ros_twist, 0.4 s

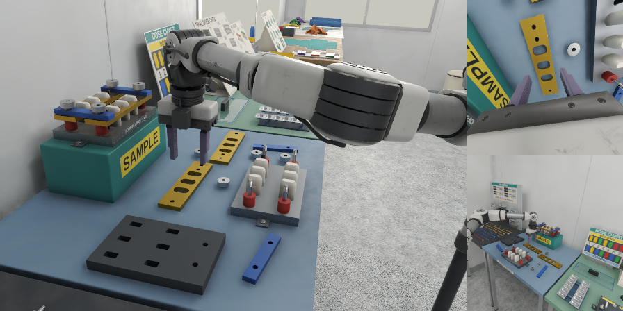R 794 -16 76, 0 0 -100, -99 11 0, 57. Base. Camera 596 683 429, 13 -89 -44, -99 -16 4

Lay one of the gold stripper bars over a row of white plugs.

twist: {linear: {x: 0.005, y: -0.002, z: -0.080}, angular: {x: 0.00, y: 0.00, z: 0.00}}
gripper: {position: 0.057}
cmd_vel: {linear: {x: 0.000, y: 0.000}, angular: {z: 0.000}}
